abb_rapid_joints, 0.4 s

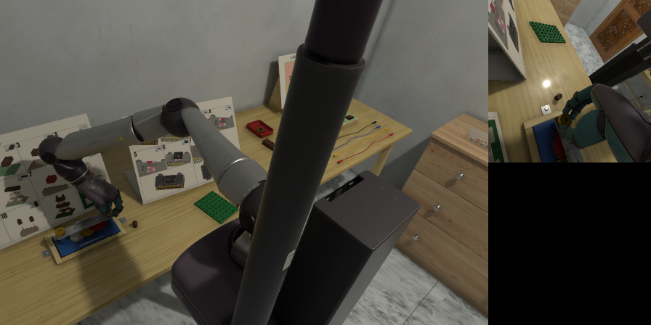R joints 5 88 62 61 113 -103 11, 534 141 832, 0 1 -100, -76 -65 -1, 17, tips 15 31 124, 23 64 125, 6 62 124, -10 43 56, -22 42 51. Torso joints 750. Base. Camera -192 380 1621, 53 -59 -61, -66 -74 14
MoveAbsJ [4.9,88.0,62.2,60.6,113.3,-103.1,10.6], vmax, fine, tool0;
g_MoveTo 17.0;
Set_thumb [15.0,31.3,124.1];
Set_index [23.2,64.2,125.2];
Set_middle [6.0,62.4,124.4];
Set_ring [-10.4,42.6,55.8];
Set_little [-22.0,41.5,51.1];
Set_torso [750.1];
Set_base [0.0,0.0,0.0];

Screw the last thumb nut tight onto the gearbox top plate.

MoveAbsJ [13.2,90.8,66.8,57.2,128.9,-96.0,43.8], vmax, fine, tool0;
g_MoveTo 2.0;
Set_thumb [17.6,50.5,117.9];
Set_index [22.5,55.2,122.1];
Set_middle [5.8,55.2,121.4];
Set_ring [-10.7,42.4,55.7];
Set_little [-21.5,41.6,51.2];
Set_base [0.0,0.1,0.0];
